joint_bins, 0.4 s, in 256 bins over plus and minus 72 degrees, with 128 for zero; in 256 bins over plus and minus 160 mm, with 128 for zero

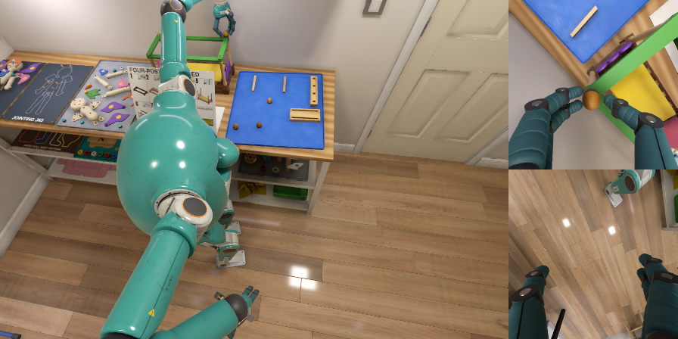R joints 65 134 -113 144 69 -36 -22, 112 -456 64, 1 1 -100, 64 77 1, 126, tips 0 -75 146, 12 74 147, -12 74 147. L joints 35 113 -53 51 -55 84 161, 249 773 251, 0 -1 -100, -89 -45 0, 30, tips 0 24 145, 12 -23 146, -12 -23 147. Torso joints 472. Base. Camera 195 -501 1024, 5 51 -86, 98 -19 -5

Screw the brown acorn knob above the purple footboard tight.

128 128 128 128 128 128 128 255 128 128 128 128 128 128 128 128 128 128 128 128 128 128 128 128 51 128 124 128 128 132 128 128 132 129 128 128 128 128
